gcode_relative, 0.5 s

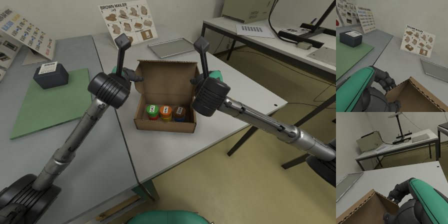R 585 -107 903, 75 36 -56, 43 -90 0, 20, tips 16 30 124, 24 67 126, 5 63 124, -10 41 59, -22 41 52. L 602 111 903, 68 -47 -57, -57 -82 1, 20, tips 16 -31 124, 24 -66 125, 6 -64 125, -10 -42 58, -22 -41 52. Base. Head 0 34. Camera 201 0 1173, 65 0 -76, 0 -100 0

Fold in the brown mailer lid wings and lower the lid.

T1 G91 G1 X0.0 Y0.0 Z0.0 A0.0 B0.0 C0.0 S46.8
T1 M100 (thumb) -0.4 -5.1 -0.1
T1 M100 (index) -0.4 3.1 1.0
T1 M100 (middle) 1.9 11.5 -0.3
T1 M100 (ring) 0.2 -1.0 3.1
T1 M100 (little) 0.1 -1.4 3.7
T2 G91 G1 X0.1 Y-0.6 Z0.3 A-0.1 B-0.1 C0.2 S44.9
T2 M100 (thumb) 0.6 5.3 0.0
T2 M100 (index) -0.1 -2.8 0.8
T2 M100 (middle) 0.0 -7.1 0.7
T2 M100 (ring) 0.1 0.7 4.2
T2 M100 (little) 0.3 1.7 1.7
